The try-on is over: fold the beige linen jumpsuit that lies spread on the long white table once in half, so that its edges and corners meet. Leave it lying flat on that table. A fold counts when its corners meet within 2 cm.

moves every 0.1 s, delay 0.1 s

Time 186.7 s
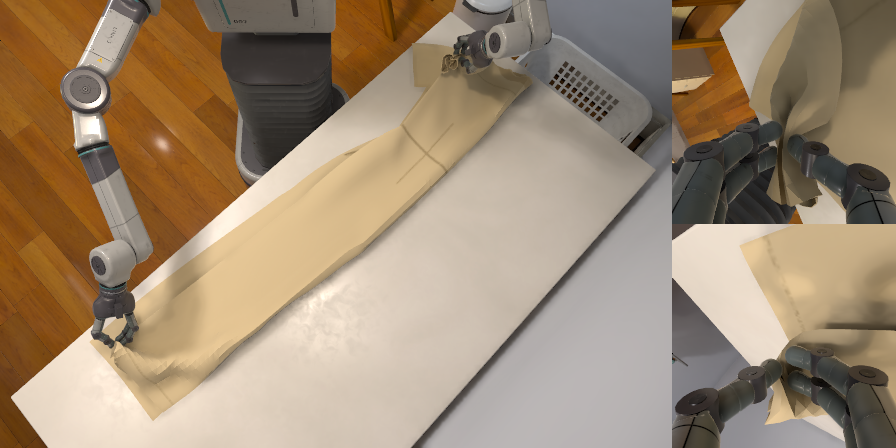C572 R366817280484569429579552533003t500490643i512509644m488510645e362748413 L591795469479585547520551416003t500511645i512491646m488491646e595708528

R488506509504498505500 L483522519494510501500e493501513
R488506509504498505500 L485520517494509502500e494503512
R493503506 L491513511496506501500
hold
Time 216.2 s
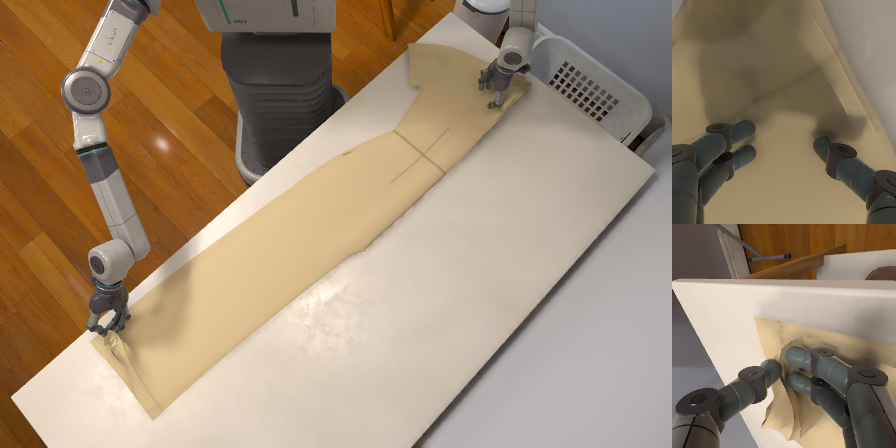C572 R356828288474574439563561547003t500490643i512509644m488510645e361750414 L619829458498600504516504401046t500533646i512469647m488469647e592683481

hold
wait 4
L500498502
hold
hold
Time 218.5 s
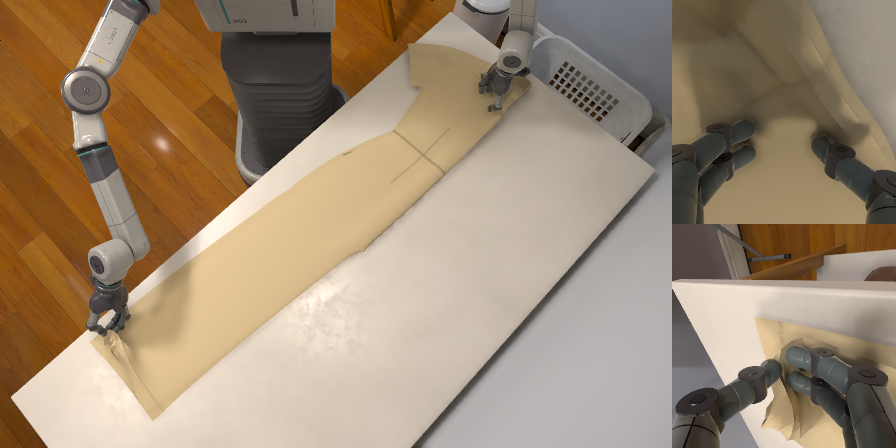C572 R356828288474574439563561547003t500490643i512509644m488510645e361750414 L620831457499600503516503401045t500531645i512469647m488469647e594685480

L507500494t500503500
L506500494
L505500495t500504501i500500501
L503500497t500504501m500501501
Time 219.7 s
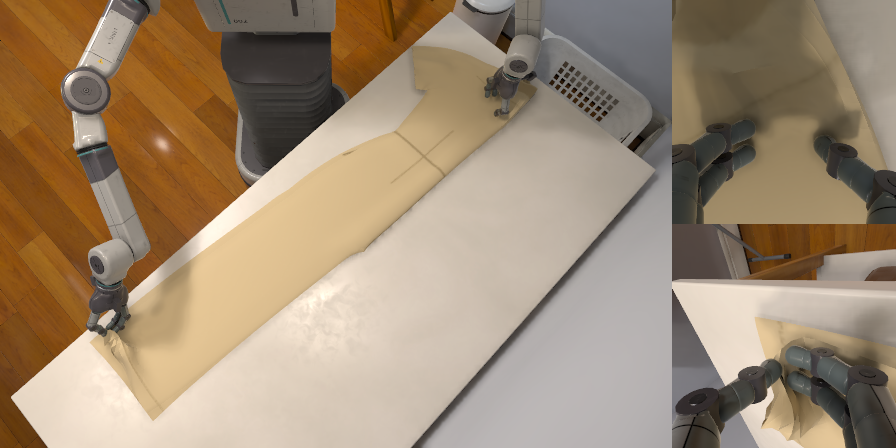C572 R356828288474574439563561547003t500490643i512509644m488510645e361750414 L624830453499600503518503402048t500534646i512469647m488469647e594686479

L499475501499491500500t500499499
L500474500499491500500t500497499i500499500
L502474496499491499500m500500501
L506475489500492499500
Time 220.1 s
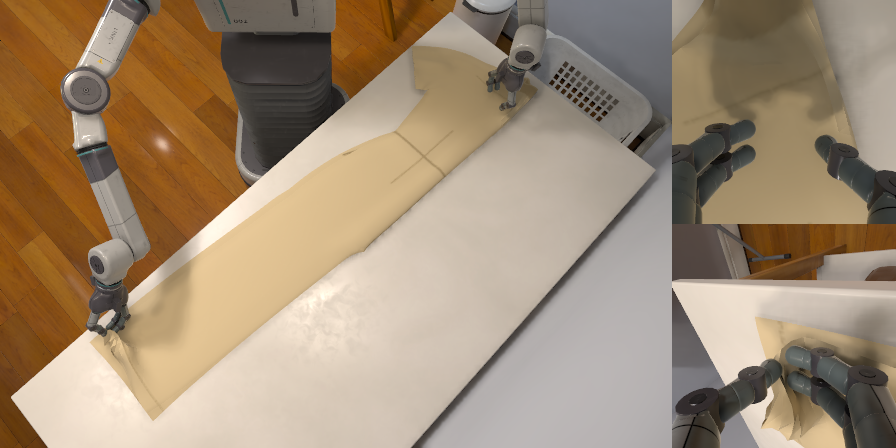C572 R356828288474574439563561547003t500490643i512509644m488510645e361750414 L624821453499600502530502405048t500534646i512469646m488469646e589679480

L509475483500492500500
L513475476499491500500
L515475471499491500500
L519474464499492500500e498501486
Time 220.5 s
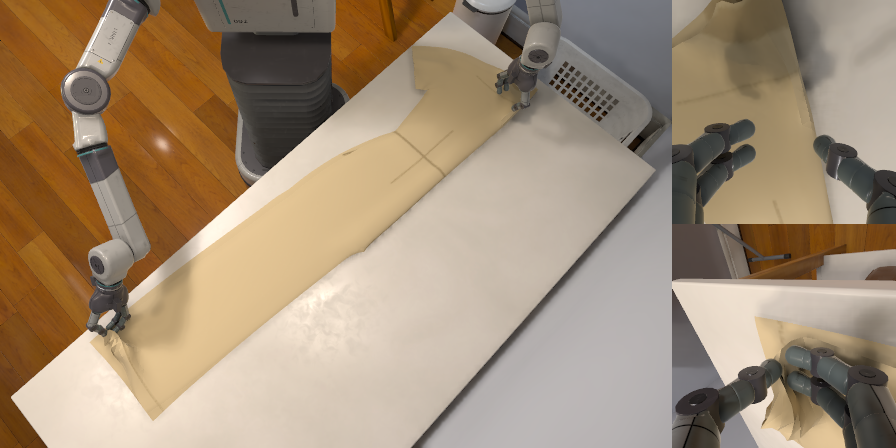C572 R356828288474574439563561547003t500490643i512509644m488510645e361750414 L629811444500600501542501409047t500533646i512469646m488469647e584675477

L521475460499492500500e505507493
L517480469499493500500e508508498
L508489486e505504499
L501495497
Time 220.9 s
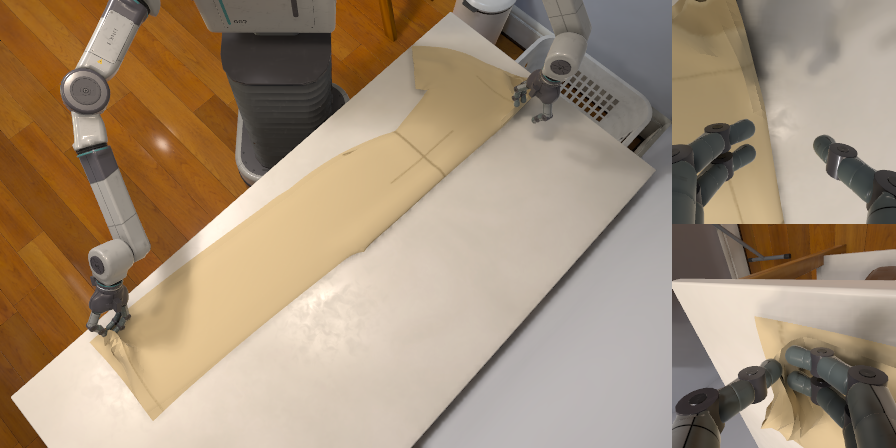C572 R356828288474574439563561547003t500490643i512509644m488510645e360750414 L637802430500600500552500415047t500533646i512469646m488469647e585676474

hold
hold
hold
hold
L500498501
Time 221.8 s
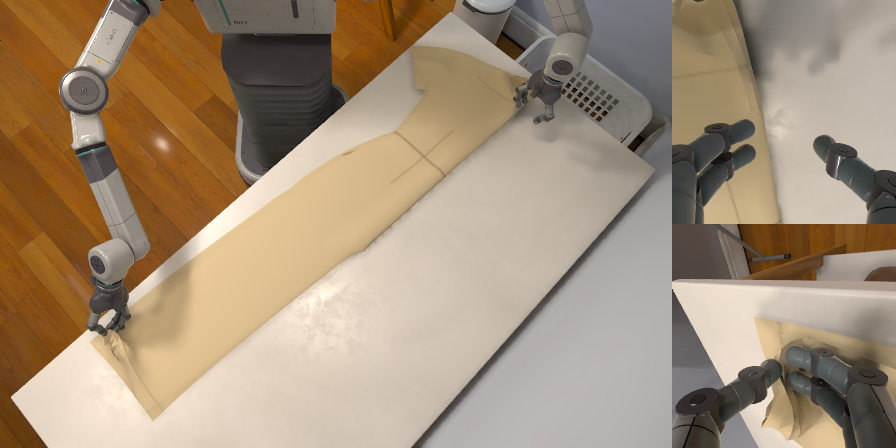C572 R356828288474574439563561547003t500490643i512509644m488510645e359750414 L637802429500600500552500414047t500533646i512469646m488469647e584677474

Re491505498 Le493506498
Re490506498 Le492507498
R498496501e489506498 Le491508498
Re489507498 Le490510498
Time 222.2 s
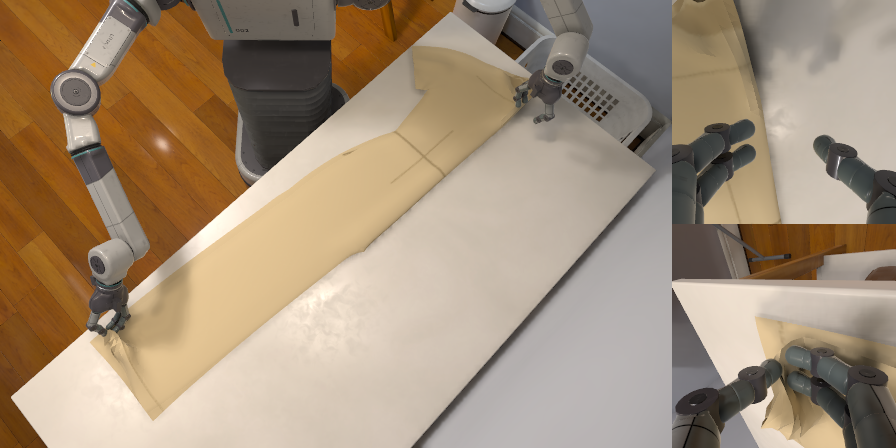C572 R356828288474574439563561547003t500490643i512509644m488510645e355751414 L637802429500600500552500414047t500533646i512469646m488469647e581679475

Re488509498 Le492513504
Re488511498 Le496517513
Re488511498 L499497501e499521521
Re489512498 Le500524524
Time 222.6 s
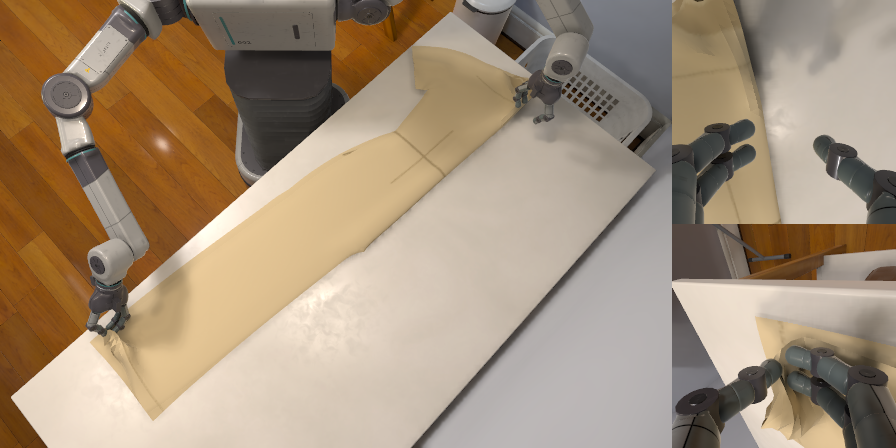C572 R356828288474574439563561547003t500490643i512509644m488510645e348754413 L636802429500600500552500414047t500533646i512469646m488469647e578685478

Re489514497 Le501528524
Re489515497 L499498501500500500500e501531523
Re490516497 Le501533522
R499498501e490517497 Le501534519
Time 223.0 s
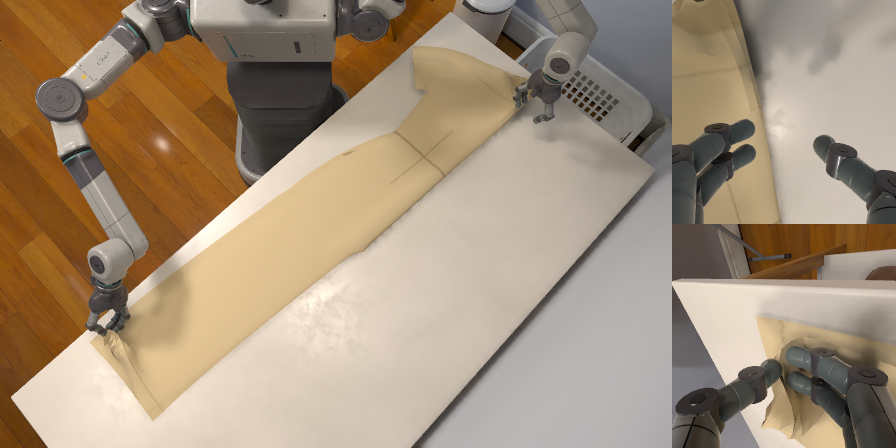C572 R356827288474574439563561547003t500490643i512509644m488510645e342759413 L636802429500600500552500414047t500533646i512469646m488469647e578696489

Re491516497 Le501535517
Re492517497 L499498502e501535514
R499498501e493517497 Le502534511
R499499501e495516496 Le502533509
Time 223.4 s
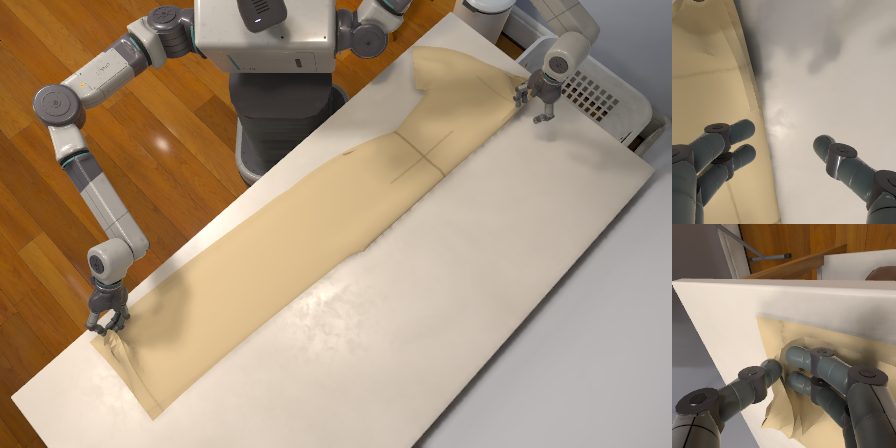C572 R356827288474574438563561547003t500490643i512509644m488510645e337766413 L637801429500600500552500414047t500533646i512469646m488469647e578711498

Re496515496 L499499501e502530506
R500499501e497514496 Le502526503
R499500501e498513496 Le503523501
Re499511496 L499499500e503520500
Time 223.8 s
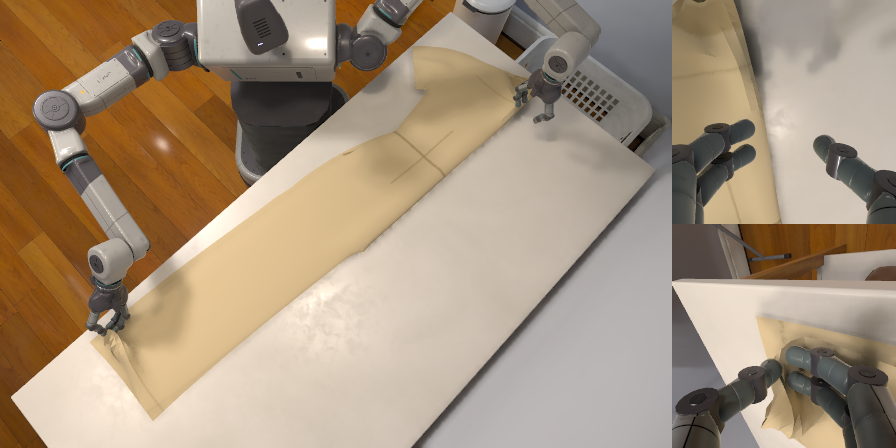C572 R356827288474574438563561547003t500490643i512509644m488510645e334772413 L636801430500600500552500414047t500533646i512469646m488469647e578723502

Le503515498
R499500501 Le502511497
L500499501
hold
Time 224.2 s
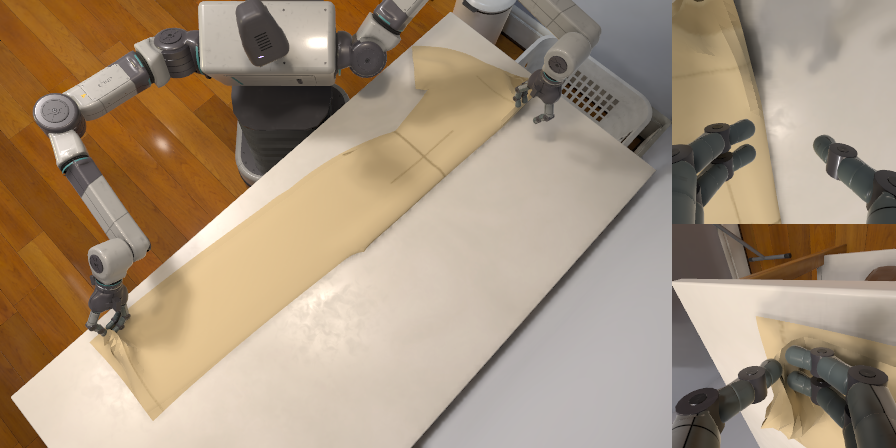C572 R356827288474574438563561547003t500490643i512509644m488510645e333776413 L637802429500600500552500414047t500533646i512469646m488469647e578730504

hold
hold
hold
hold
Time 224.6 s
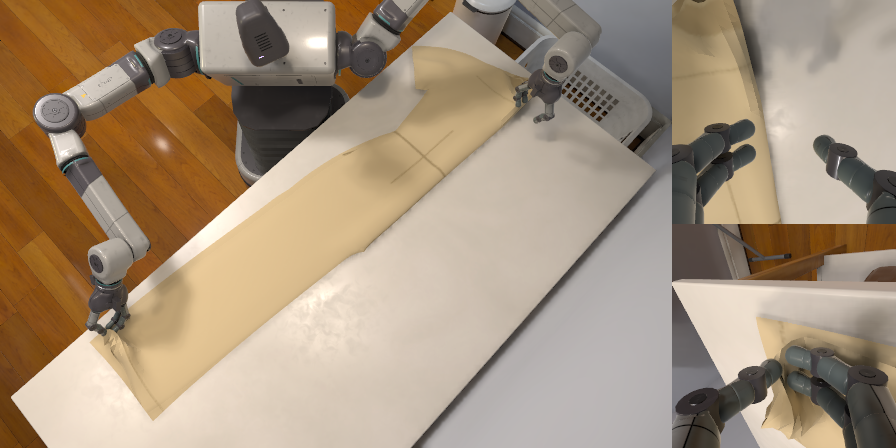C572 R356827288474574438563561547003t500490643i512509644m488510645e333776413 L637802429500600500552500414047t500533646i512469646m488469647e578731504

L499499501
R500500501501500500500
R500500500505501501500
R500500499509502503500
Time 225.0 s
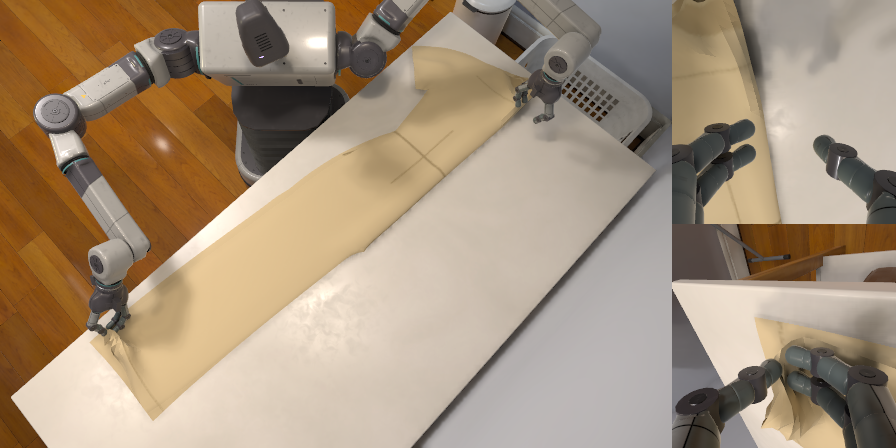C572 R356828288473575440563561548003t500490643i512509644m488510645e333776413 L637802429500600500552500414047t500533646i512469646m488469647e578731504

R500501499511502503500
R500501499511502503500
R500500500511503503500
R500501500512503503500
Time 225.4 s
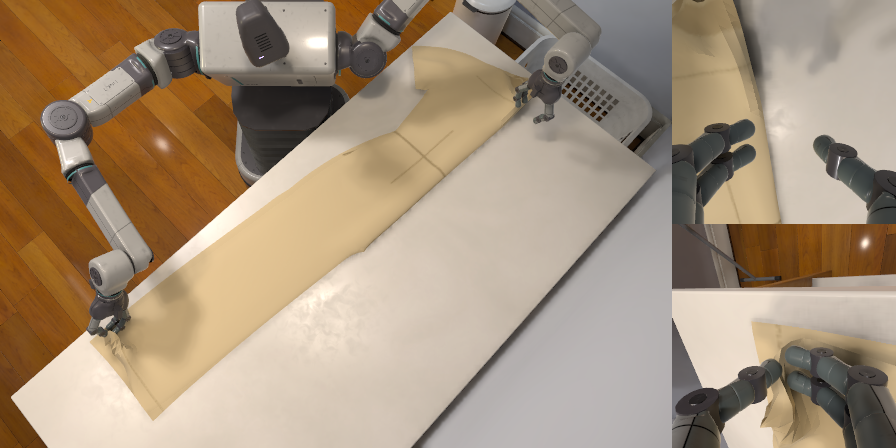C572 R356828287468582453563555555002t500490643i512509644m488510645e339774407 L637802429500600500552500414047t500533646i512469646m488469647e578731503

R500501499512503503500
R500501499512503503500
R500501500511503503500
R500501500511502503500
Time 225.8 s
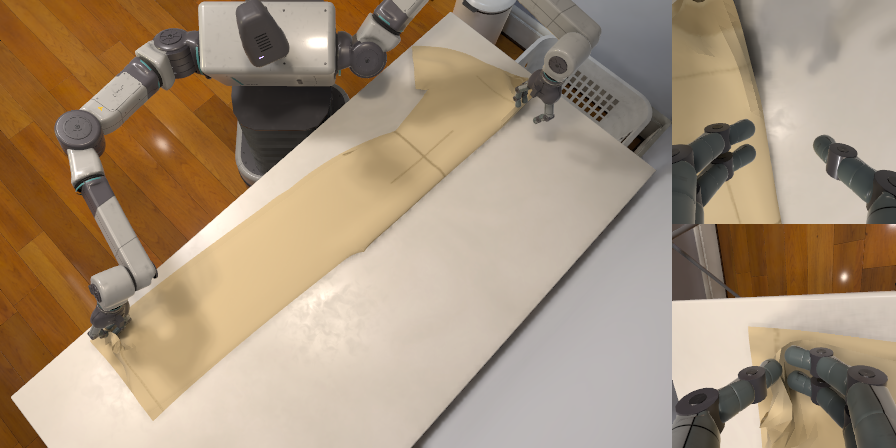C572 R356829287463588470563548561002t500490643i512509644m488510645e349773399 L637802429500600500552500414047t500533646i512469646m488469647e578731504

R500501500511502503500
R500501500511503503500
R500500500508502502500
hold
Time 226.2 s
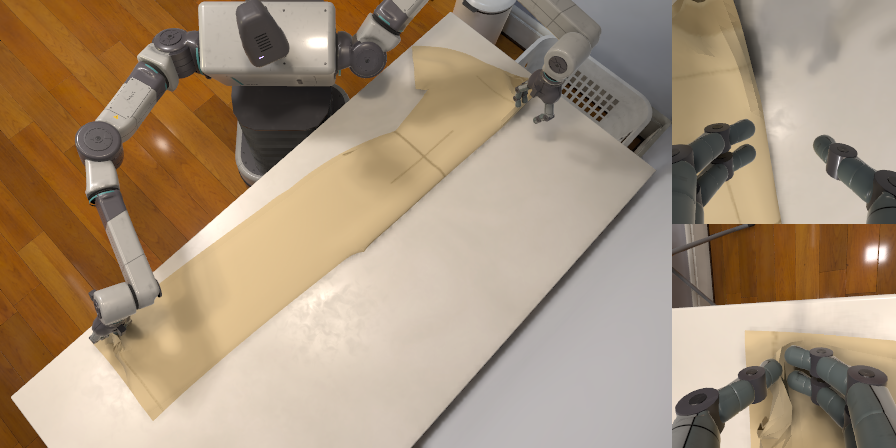C572 R356830287459590485564540566002t500490643i512509644m488510645e361774392 L637802429500600500552500414047t500533646i512469646m488469647e578731504

hold
hold
R499499502
hold
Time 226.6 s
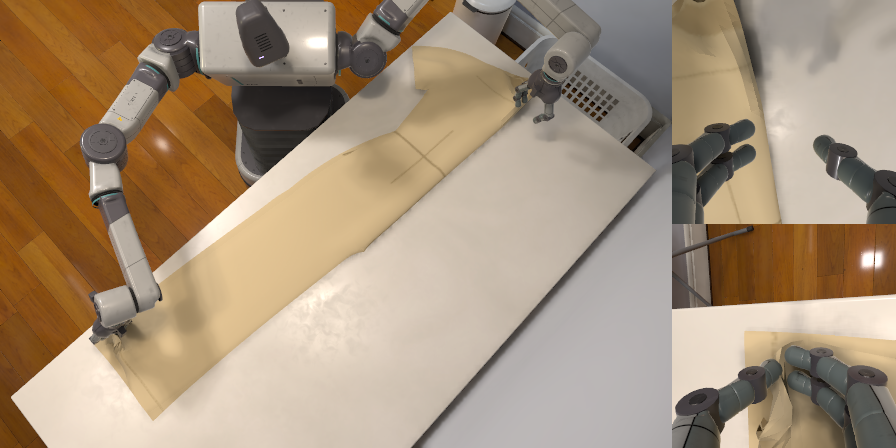C572 R356830287459590486564539566002t500490643i512509644m488510645e363775391 L637802430500600500552500414047t500533646i512469646m488469647e578731504

R499500502499500500500t500512494i500492497m500491496
R499499502498500499500t500502499i500500501m500499499
R498499501498499498500t500493502i500508502m500507502
Ri500507502m500506502
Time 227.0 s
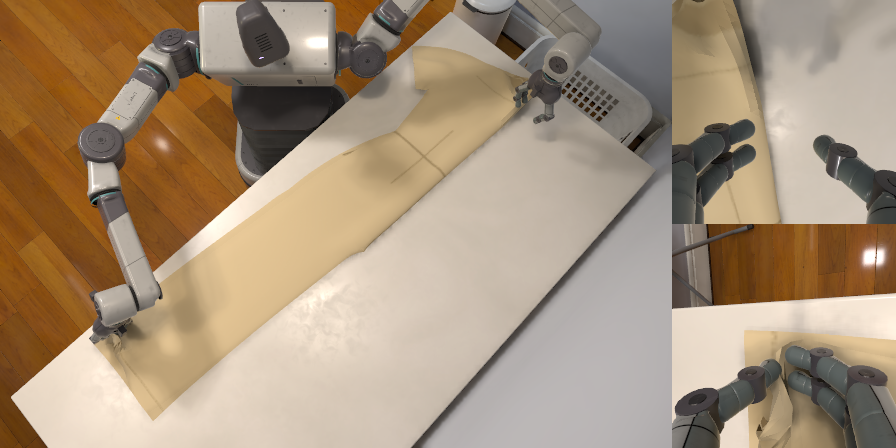C572 R356830287459590485564540566004t500489644i512510645m488510645e362774391 L637802429500600500552500414047t500533646i512469646m488469647e578731504

R497499500498500498500t500488502i500511502m500510502
R497498499t500496501i500504501m500504501
R497498499498500499500t500494500i500507500m500509500
R497499499498499499500t500499500i500502500m500505500
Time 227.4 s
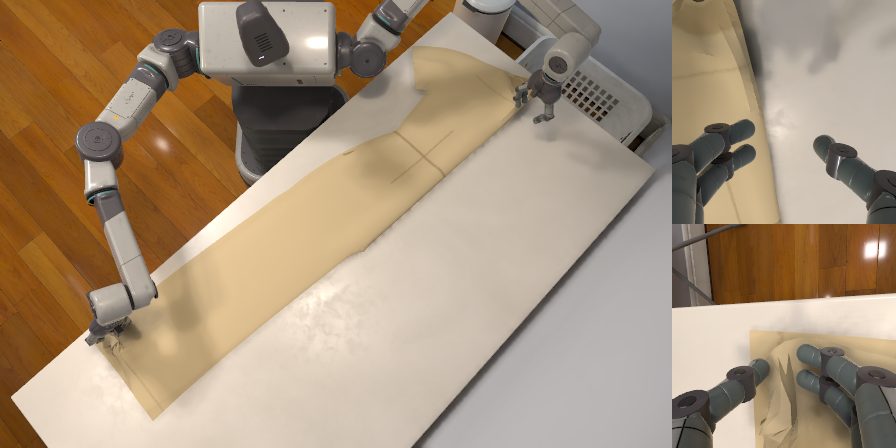C572 R355830286461591483564540565021t500480646i512519647m488518647e360774392 L637802429500600500552500414047t500533646i512469646m488469647e578731504

R496498499498499498500t500494500i500506500m500510500
R497497499t500498500i500502500m500507500
R497496500498500498500t500494500i500506500m500510500
R499495501t500496500i500504500m500508500
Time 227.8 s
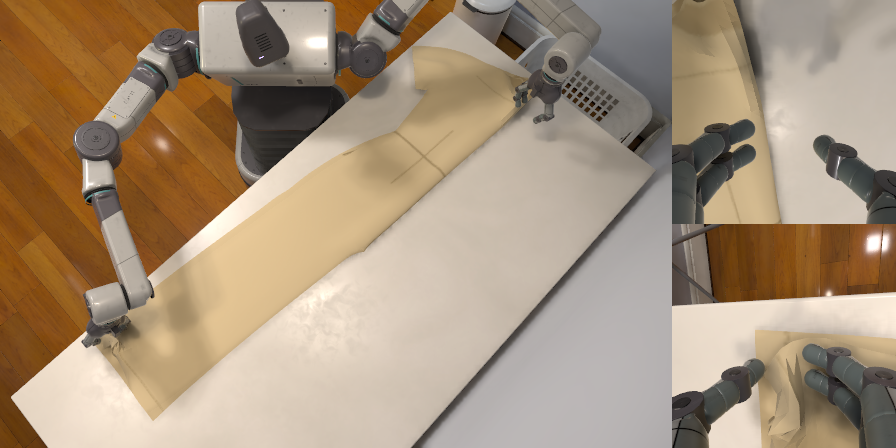C572 R354829285463591480565540565032t500476646i512523647m488525646e359774393 L637802429500600500552500414047t500533646i512469646m488469647e578731504

R498488501498500499500m500507500
R499482501498499499500m500503501
R499479502498499498500m500497501e501491501
R500481502m500495501
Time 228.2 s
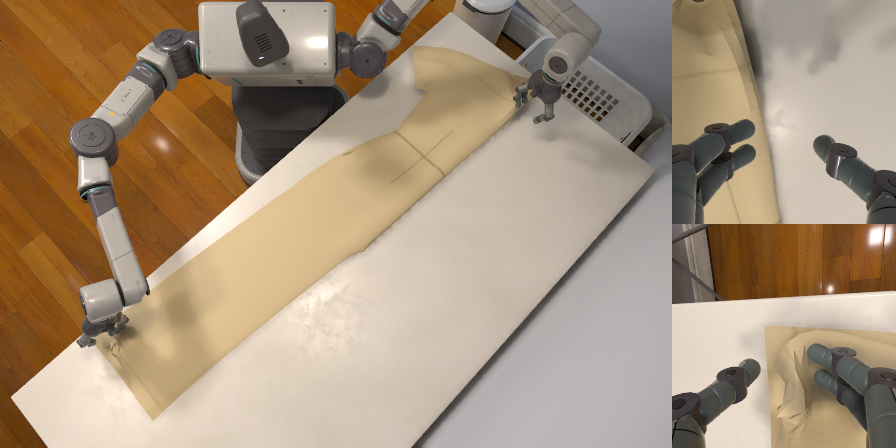C572 R354824285465591477565541564041t500472646i512527647m488532647e358773394 L637802429500600500552500414047t500533646i512469646m488469647e578731504

R503483501498500499500m500495500
R508486500498500498500
R512487500498500498500
R513489499
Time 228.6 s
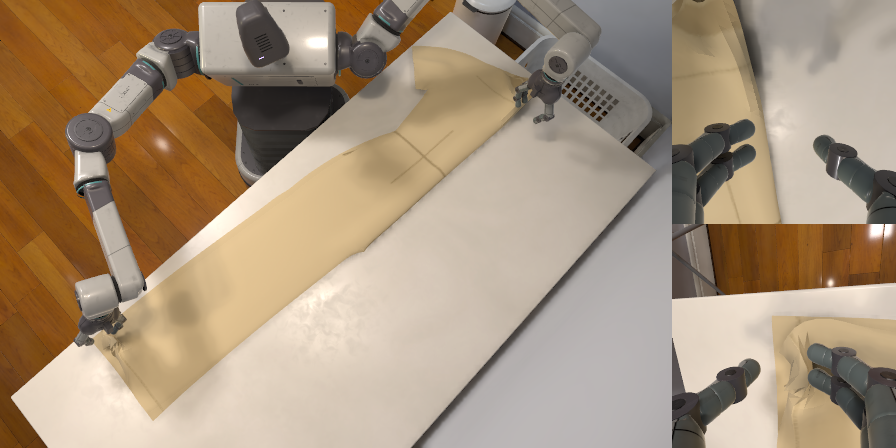C572 R357818284468591475566541563038t500472646i512527647m488527647e357769395 L637802429500600500552500414047t500533646i512469646m488469647e578731504

R509493500499500499500
R504497501
hold
hold
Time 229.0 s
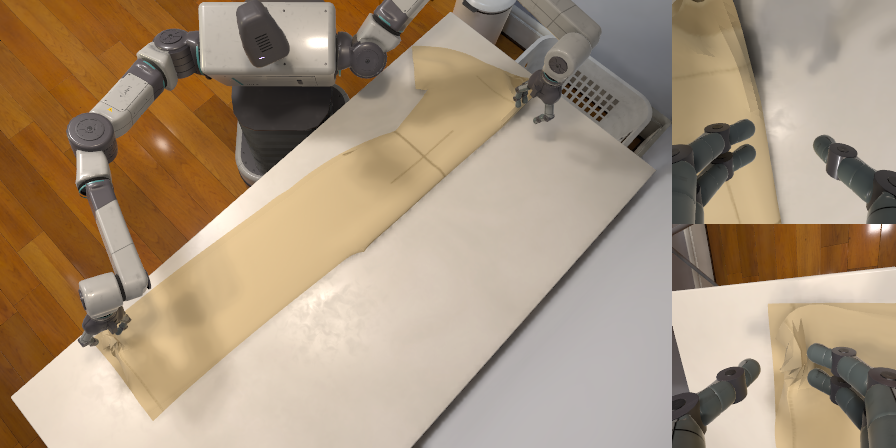C572 R360816284468591474566541563038t500472646i512527647m488527647e359768394 L637802429500600500552500414047t500533646i512469646m488469647e578731503

R499499501493520494500t500497500i500503500m500503500
R499499501486540488500e505502497
R499499502483548486500
R499498502483550486500
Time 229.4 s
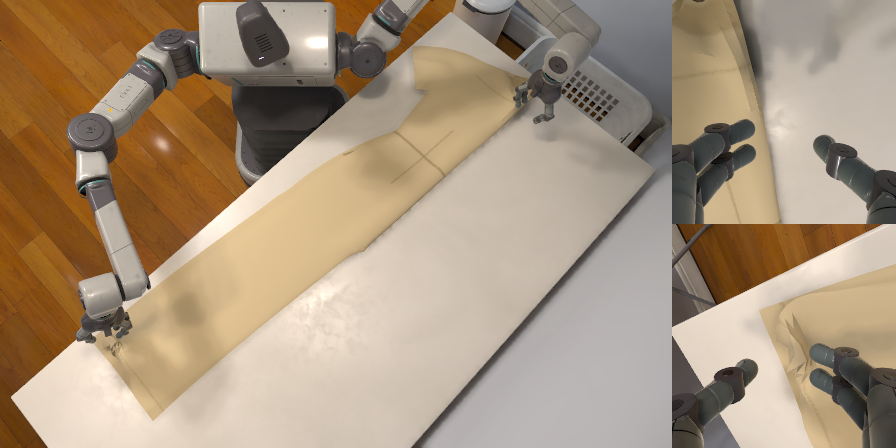C572 R360816284469591474588539529043t500469646i512529647m488529647e359768394 L637802429500600500552500414047t500533646i512469646m488469647e578731504

R499499502483551485500
R499500501483550486500e507502496
R499499501483550486500
R500497501483549486500
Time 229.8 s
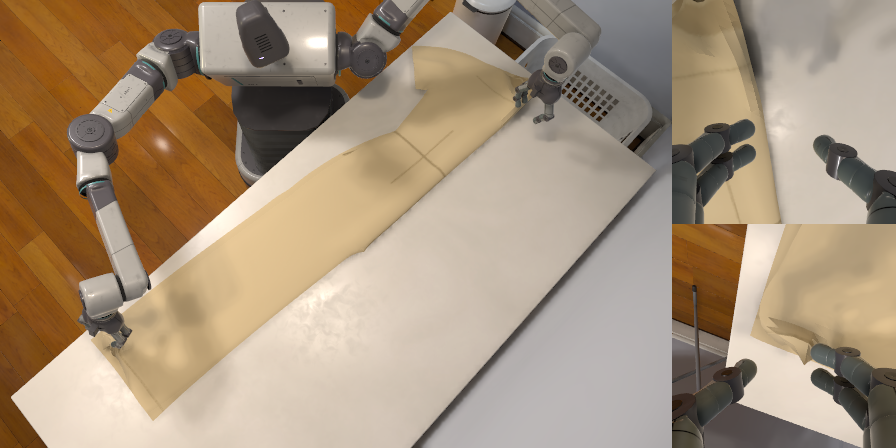C572 R360816284468591474587517453044t500469646i512530647m488530647e359769394 L637802429500600500552500414047t500533646i512469646m488469647e578731503

R499499502482550485500 L499498501
R499500502484546486500e503503499
R499499502490529491500
R500497501496511497500
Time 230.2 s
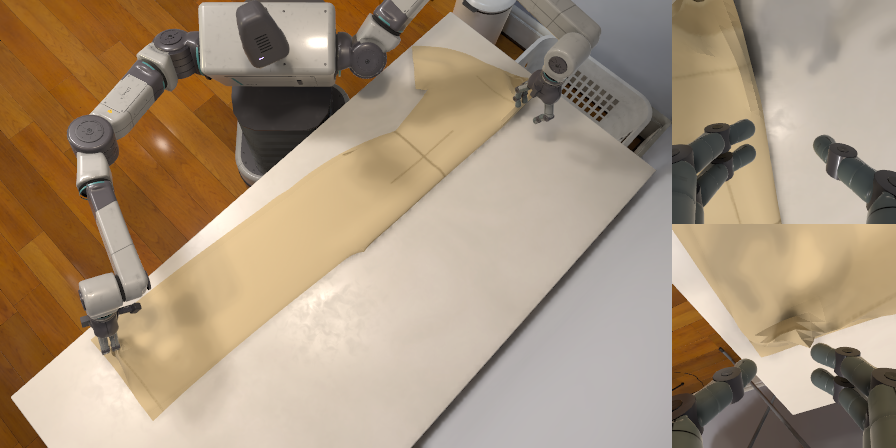C572 R360816284468591474538487408044t500469646i512530647m488530647e358770394 L636802429500600500552500414047t500533646i512469646m488469647e578731503

hold
R499499502
hold
R498500500499500499500
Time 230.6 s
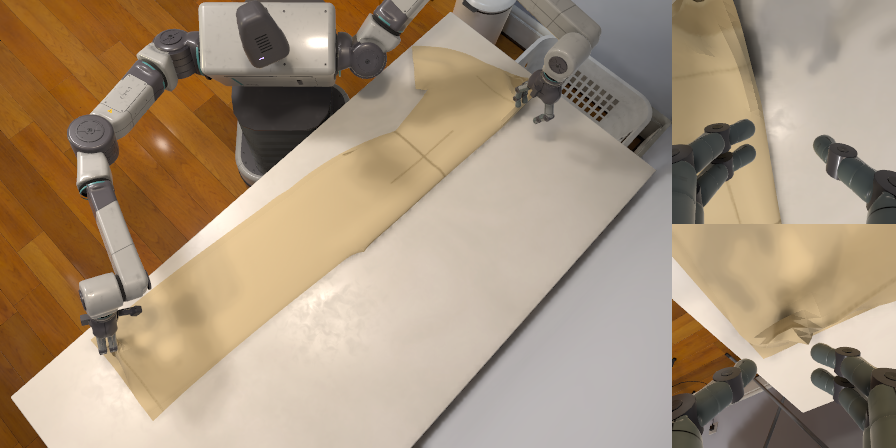C572 R360816284468591474534486407044t500469646i512530647m488530647e359770394 L637802429500600500552500414047t500533646i512469646m488469647e577731503

R493502492496503495500
R487504484492506490500
R485506482490507487500
R485507483490506486500
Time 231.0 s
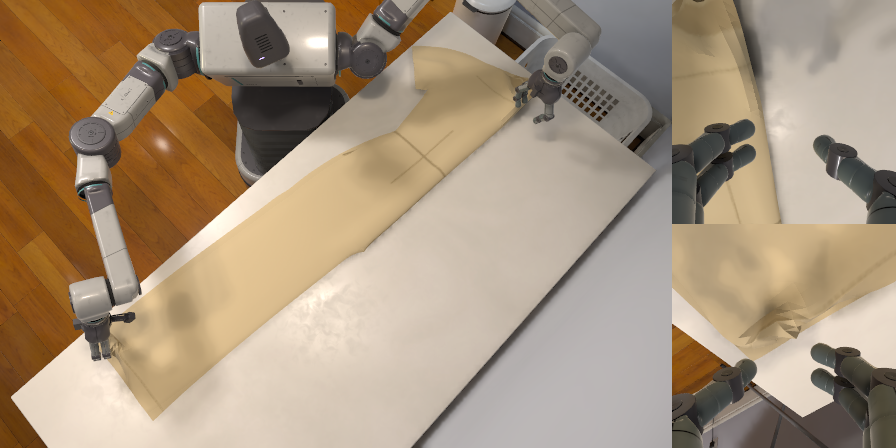C572 R357817279475592469527475407044t500469646i512530647m488530647e359772393 L637802429500600500552500414047t500533646i512469646m488469647e578731503

R488506487490506486500
R491507492490506487500
R494506497492505491500
R497507500495503495500
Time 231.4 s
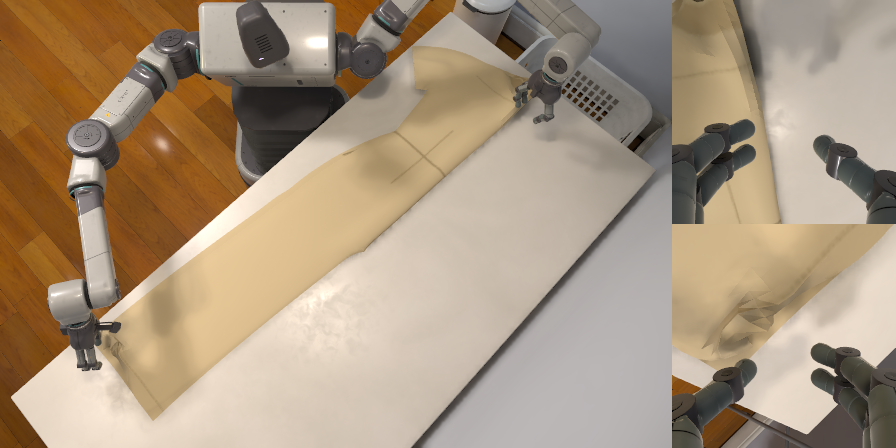C572 R353821273489590458512459410044t500469646i512530647m488530647e356776394 L637802429500600500552500414047t500533646i512469646m488469647e577731503

R500508501
R500508501499500499500
R499508502
R499508502
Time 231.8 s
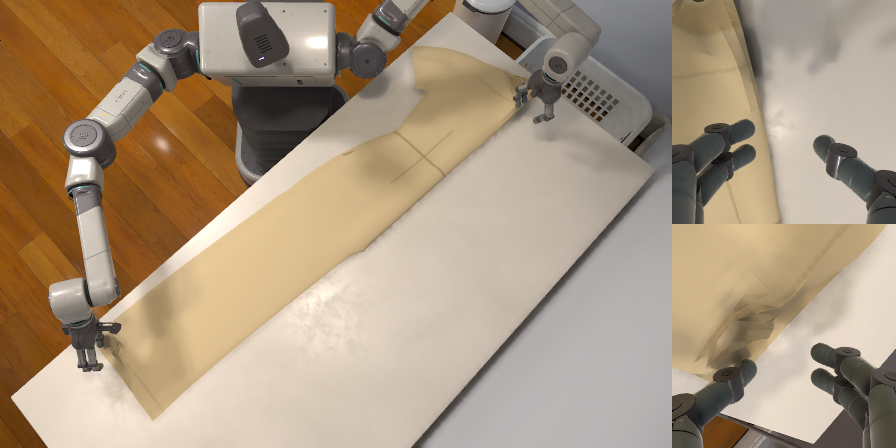C572 R353824272491589455509456411044t500469646i512530647m488530647e352778396 L637802429500600500552500414047t500533646i512469646m488469647e578731503

R500509502
R500508502
R500504502
R499501501
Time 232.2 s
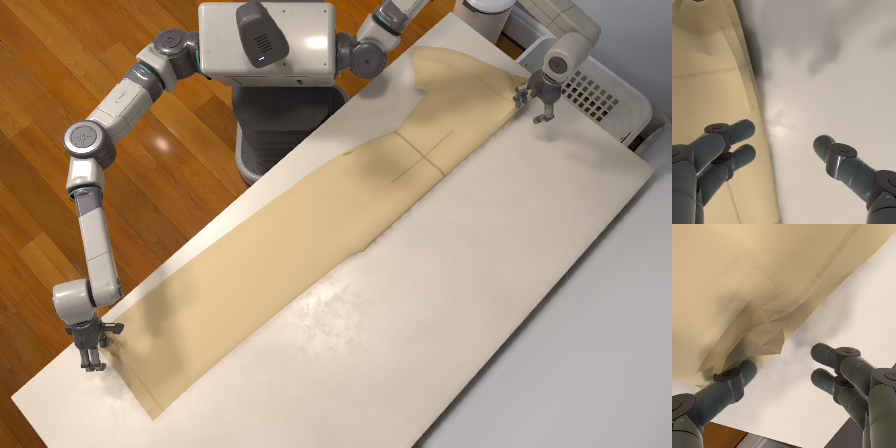C572 R353828273491589455509456411044t500469646i512530647m488530647e351780396 L637802429500600500552500414047t500533646i512469646m488469647e578731503

hold
hold
R500499502
hold
R496499503
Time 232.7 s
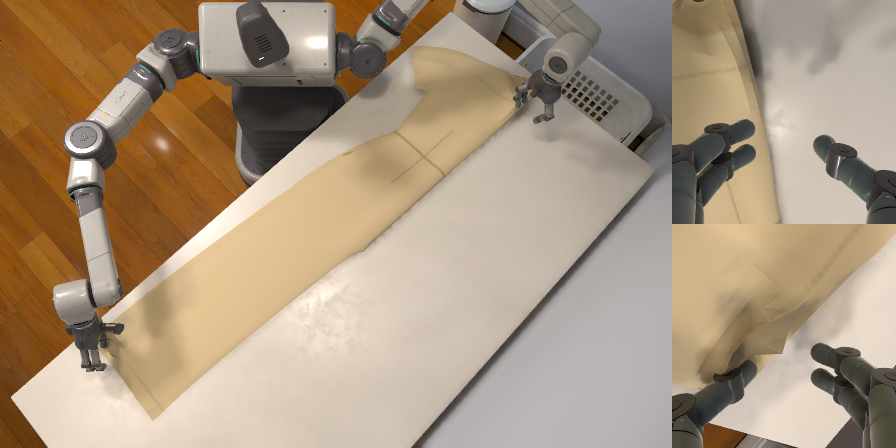C572 R353828273491589455509456411044t500469646i512530647m488530647e352780396 L637802429500600500552500414047t500533646i512469646m488469647e578731503

R490499506e498498501
R486499507
R485498508t500499500
R487499507
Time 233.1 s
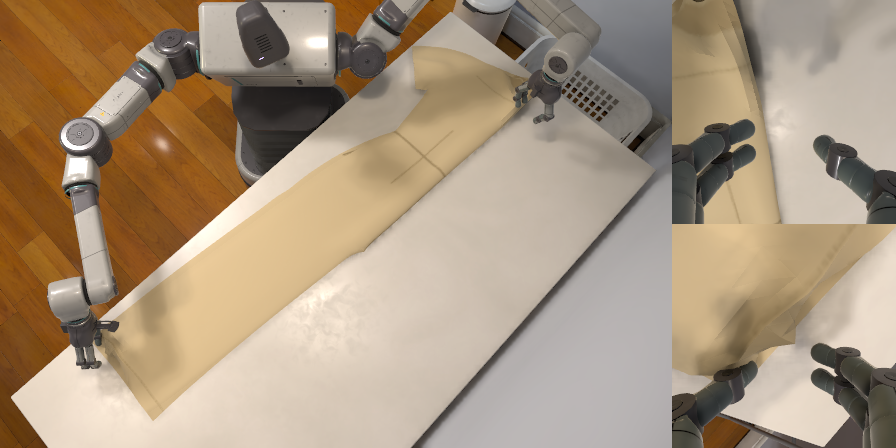C572 R349828274491589455509456411043t500470646i512530647m488530647e349779398 L637802429500600500552500414047t500533646i512469646m488469647e578731503

R489499505
R493498504
R496497503
R498493502t500499500
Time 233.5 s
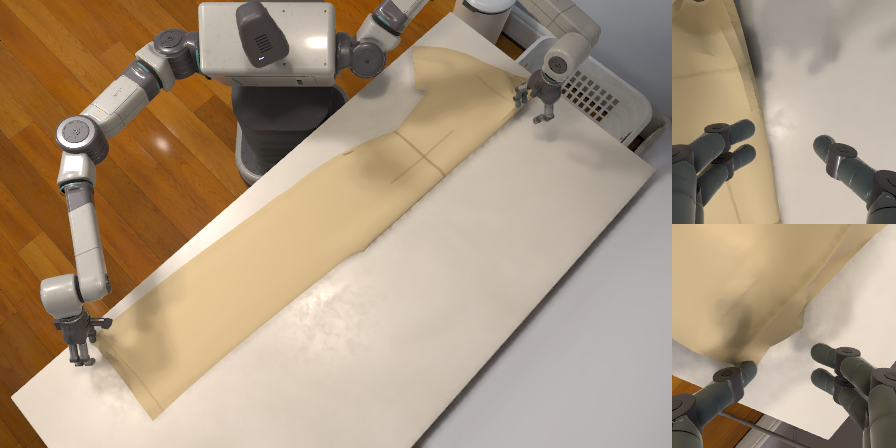C572 R345829276491589455509456411044t500469646i512530647m488530647e346779400 L636802429500600500552500414047t500533646i512469646m488469647e578731503

R499486502
R500480502
R500478502500499500500
R503478501500498501500
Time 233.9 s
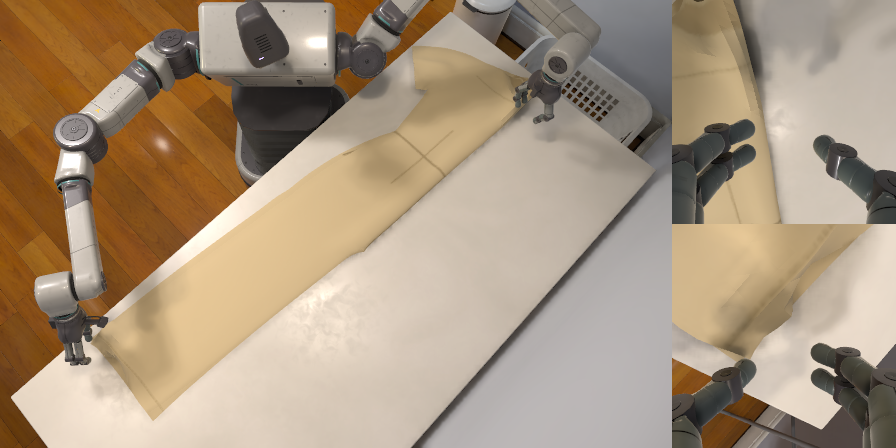C572 R345823276492589455509456411044t500468646i512530647m488530647e346778400 L636802429500600500552500414047t500533646i512469646m488469647e578731503

R507478501500497501500t500501500
R513478501500495501500
R517479502499495501500e507490497
R515483502499496501500
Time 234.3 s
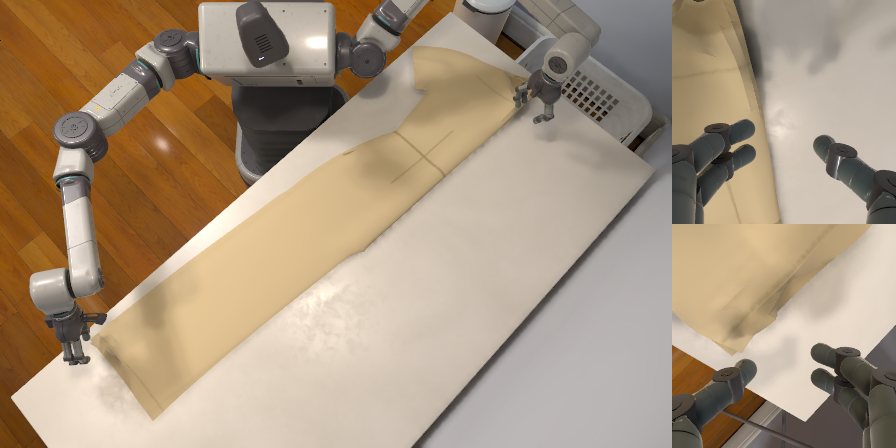C572 R349814276493589455515456411044t500469646i512530647m488530647e348775399 L636802429500600500552500414047t500533646i512469646m488469647e578731503

R507490502
hold
hold
hold
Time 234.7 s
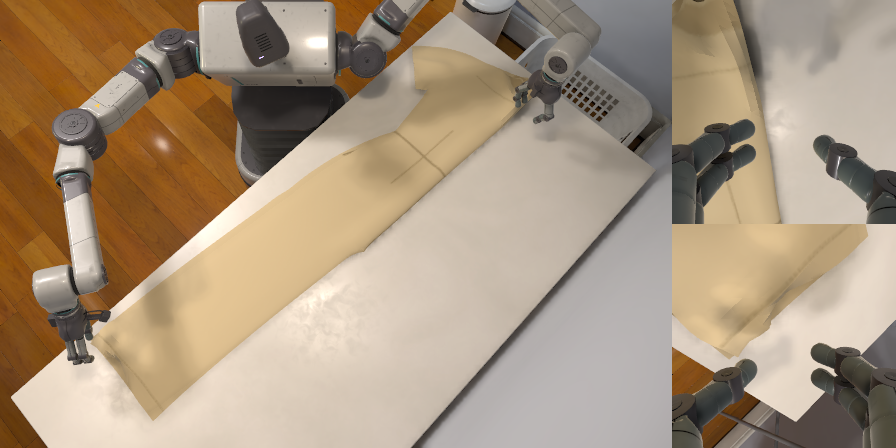C572 R352811276493589454518456412044t500469646i512530647m488530647e349772399 L637802429500600500552500414047t500533646i512469646m488469647e578731503

R516504496495502501500t500498500i500501500m500501500
R532511490490504501500i500502500m500502500
R535516488488505501500t500498500
R526515490489504500500t500498500i500502500m500502500
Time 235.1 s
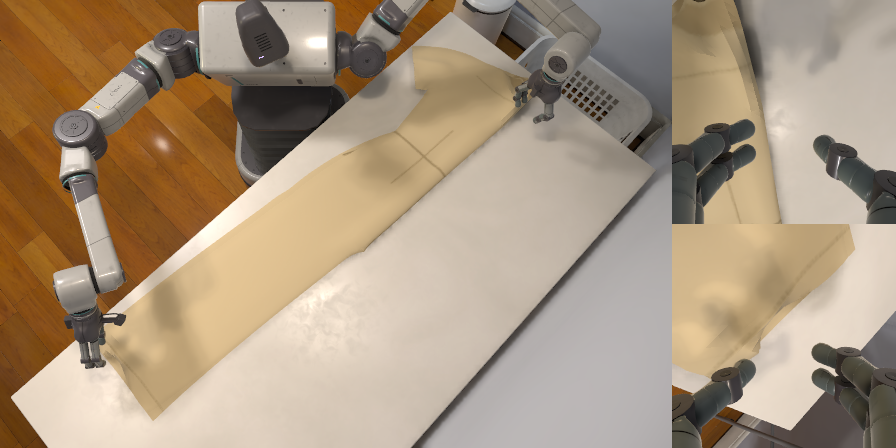C572 R360814273490584446515448416046t500468646i512531647m488531647e348774399 L637802430500600500552500414047t500533646i512469646m488469647e578731504

R516515493491503500500i500502500
R508517495493502500500
R502517496495501500500e502508497
R499516497
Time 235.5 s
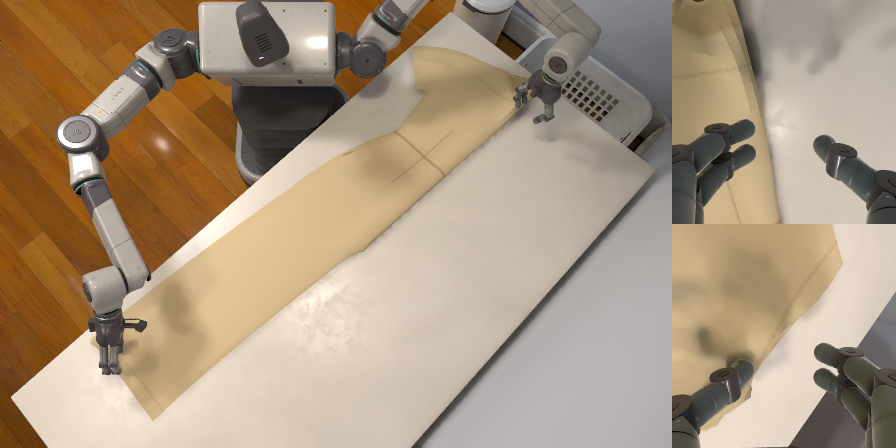C572 R366822269487577437512439422049t500466645i512533647m488532647e347779399 L637802429500600500552500414047t500533646i512469646m488469647e578731503

R497511497
R496506495
R491501492
R487500489
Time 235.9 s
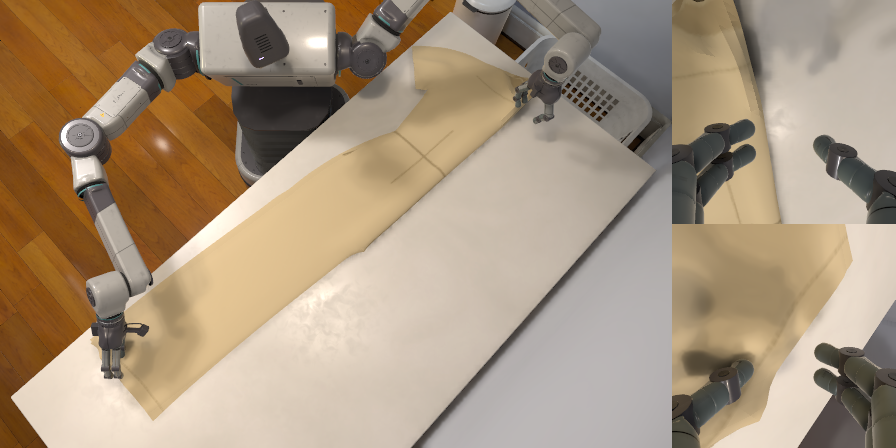C572 R365826266487576437512438423049t500466645i512533647m488532647e348780398 L637802429500600500552500414047t500533646i512469646m488469647e578731503

R484500487
R484499486
R486499488
R490497490t500498500i500501500m500502500
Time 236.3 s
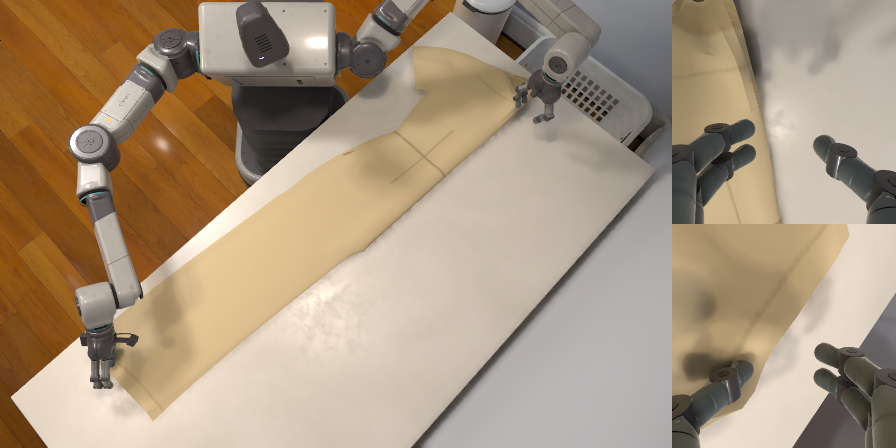C572 R359826260487577437512438422049t500466645i512533647m488532647e354782395 L637802429500600500552500414047t500533646i512469646m488469647e578731503

R495491494
R499483496t500497500i500502500m500503500
R501478498499500500500t500498500
R504477499497500499500t500498500i500503500m500502500
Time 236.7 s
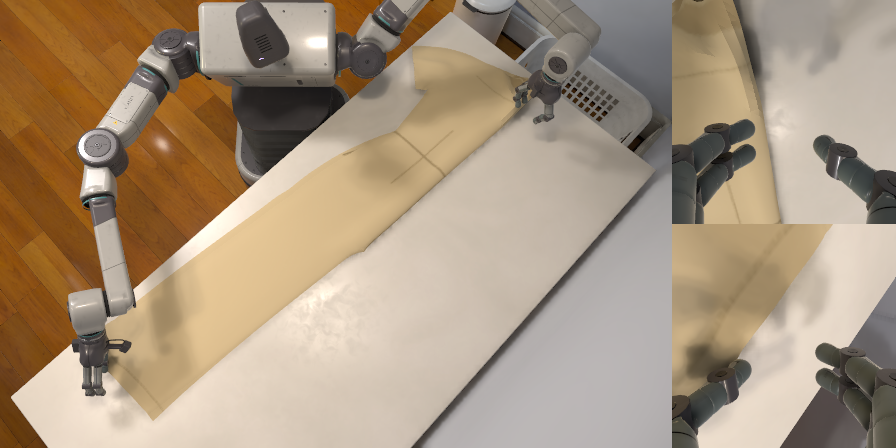C572 R357822257488576437512438423053t500464645i512534647m488534647e359782392 L637802429500600500552500414047t500533646i512469646m488469647e578731503

R507481499493499499500m500502500
R512485499490497498500t500498500i500503500m500503500e488497505
R520488499489497498500t500498500
R527487498488497498500t500498500i500502500m500502500
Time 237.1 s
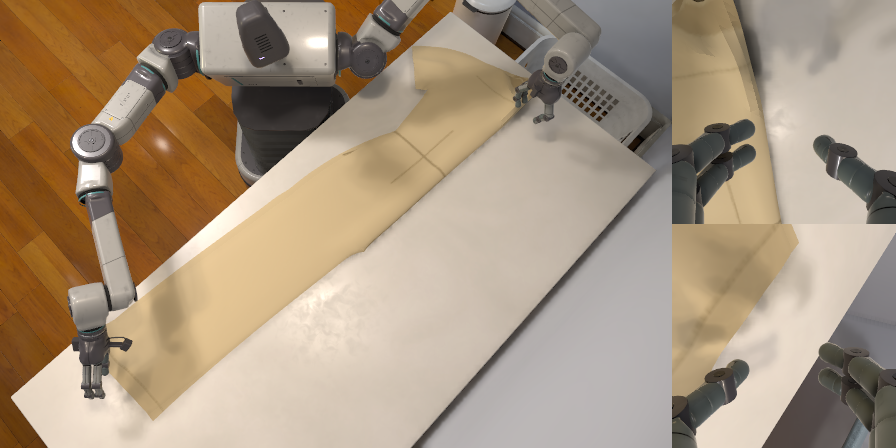C572 R362815256490570429512430430058t500462645i512537647m488537647e356779393 L636802429500600500552500414047t500533646i512469646m488469647e578731504

R535490498489497498500t500497500i500503500m500502500
R539492497489497498500m500502500
R546493497488496498500t500497500i500503500m500503500
R545496498489497498500e508509495
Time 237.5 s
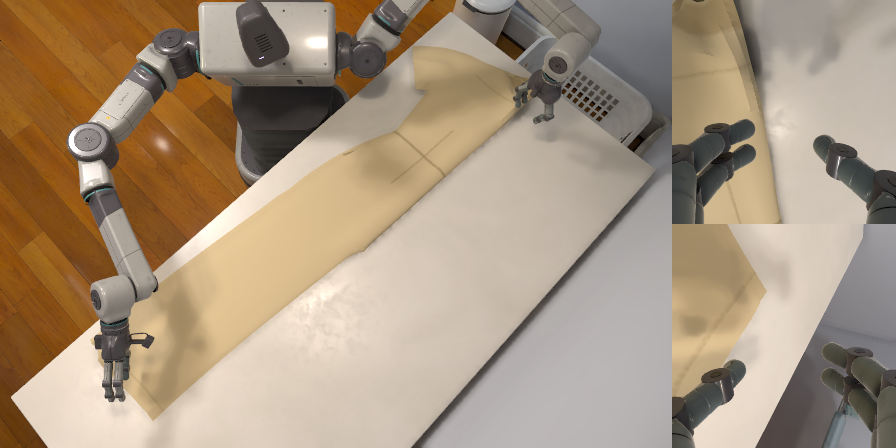C572 R377811253495557418513419443063t500459645i512539647m488539647e353780395 L637802429500600500552500414047t500533646i512469646m488469647e578731503

R529497499493498498500
hold
hold
hold
